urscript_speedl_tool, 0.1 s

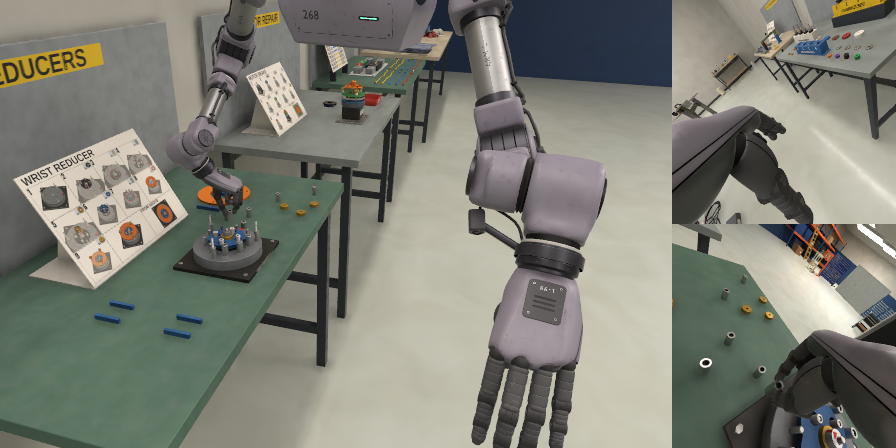R -284 609 1245, 0 100 0, 97 0 26, 2, tips 14 33 124, 21 57 125, 5 44 67, -11 40 59, -27 38 53. L 183 392 375, 0 100 0, 42 0 91, 96, tips 15 12 123, 26 -105 124, 5 -106 125, -16 -106 122, -40 -102 103. Base. Camera 692, 1 46 89, 100 -3 0

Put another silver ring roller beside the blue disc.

speedl(in_tool([-0.153, 0.029, -0.076, 0.00, 0.00, 0.00]), a=5) # right
rq_move(255) # right
set_thumb([0.000, 0.000, 0.000]) # right
set_index([-0.010, -0.008, -0.004]) # right
set_middle([0.000, 0.000, 0.000]) # right
set_ring([0.000, 0.000, 0.000]) # right
set_little([0.000, 0.000, 0.000]) # right
speedl(in_tool([0.000, 0.000, 0.000, 0.00, 0.00, 0.00]), a=5) # left
rq_move(0) # left
set_thumb([0.000, 0.000, 0.000]) # left
set_index([0.000, 0.000, 0.000]) # left
set_middle([0.000, 0.000, 0.000]) # left
set_ring([0.000, 0.000, 0.000]) # left
set_little([0.000, 0.000, 0.000]) # left
set_base([0.000, 0.000, 0.00])
